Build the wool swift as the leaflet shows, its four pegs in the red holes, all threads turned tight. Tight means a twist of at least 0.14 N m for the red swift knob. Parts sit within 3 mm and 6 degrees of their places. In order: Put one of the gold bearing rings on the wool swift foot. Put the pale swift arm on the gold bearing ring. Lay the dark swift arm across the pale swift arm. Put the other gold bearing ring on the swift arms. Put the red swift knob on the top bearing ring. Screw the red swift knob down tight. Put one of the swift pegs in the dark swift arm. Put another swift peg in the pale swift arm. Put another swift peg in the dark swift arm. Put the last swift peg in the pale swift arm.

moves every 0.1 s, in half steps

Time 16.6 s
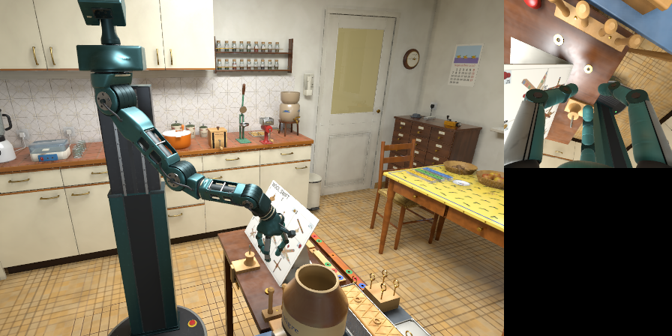C520 R520659480500600500403500475038t500473652i523514652m477514652e441592498

R500502500
R500512500e499514501
R500528500e499530501
R500542500e499542501
R501550499e500544500
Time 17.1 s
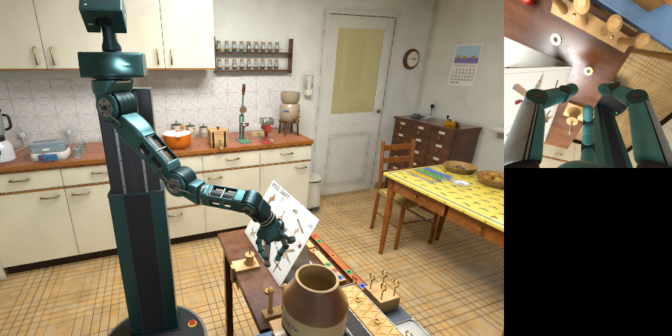C520 R520666481500600500403500475038t500473652i523514652m477514652e441598498

R501556499e500544500
R500554500e500544500
R500544500e499546501
R500542500e499548501
R499544501e497548500
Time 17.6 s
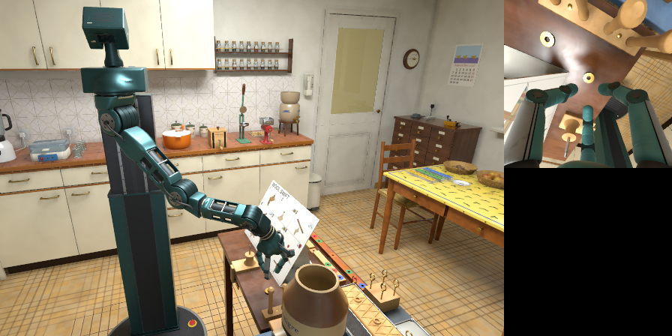C520 R520679480500600500403500475038t500473652i523514652m477514652e442610498

R500548500e499546501
R500546500e499546501
R500544500e497546500
R500536500e496548502
R500522500e496538502
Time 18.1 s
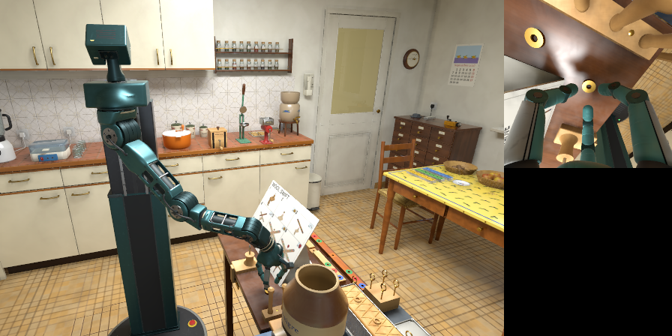C520 R520691480500600500403500475038t500473652i523514652m477514652e442622498

Re497516500
hold
hold
hold
hold
R499514499
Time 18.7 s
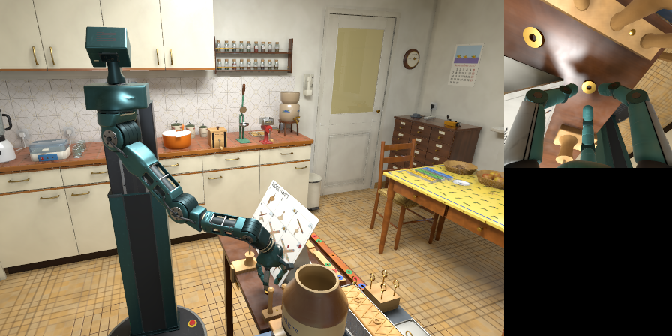C520 R520691481500600500403500475038t500473652i523514652m477514652e441624498

R497526497499502499500
R497532497
R499530499
R500524500
R500518500
